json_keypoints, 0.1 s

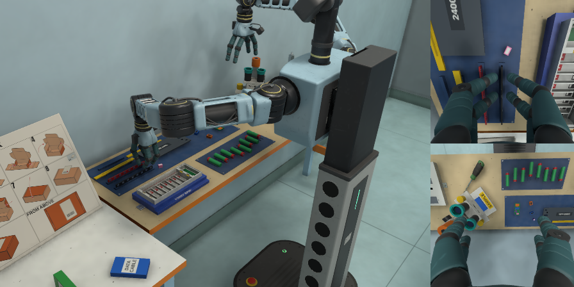R 456 -130 317, 0 0 -100, 0 100 0, 112, tips 19 -66 131, 19 66 131, -19 66 131, -19 -66 131. L 463 378 48, -1 0 -100, -100 0 1, 13, tips 19 15 131, 19 -15 131, -19 -15 131, -19 15 131. Base. Camera -564 1216 901, 56 -66 -51, -75 -66 3
{"right": {"points": [455.9, -130.2, 436.7, 455.7, -196.2, 316.8, 455.8, -64.5, 316.6], "thumb": [18.6, -65.8, 131.2], "index": [18.6, 65.7, 131.2], "middle": [-18.6, 65.7, 131.2], "ring": [-18.6, -65.7, 131.2]}, "left": {"points": [463.5, 378.2, 167.8, 445.9, 377.6, 48.0, 479.3, 377.6, 47.7], "thumb": [18.6, 14.6, 131.3], "index": [18.6, -15.0, 131.1], "middle": [-18.6, -15.0, 131.1], "ring": [-18.6, 14.8, 131.1]}, "base": [0.0, 0.0, 0.000]}

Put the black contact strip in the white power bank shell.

{"right": {"points": [456.2, -130.5, 436.6, 455.9, -196.3, 316.6, 455.9, -64.6, 316.6]}, "left": {"points": [462.9, 378.0, 165.7, 445.7, 377.5, 45.7, 479.0, 377.6, 45.6], "thumb": [18.6, 14.7, 131.3], "index": [18.6, -14.6, 131.5], "middle": [-18.6, -14.6, 131.5], "ring": [-18.6, 14.4, 131.5]}, "base": [0.0, 0.1, 0.000]}
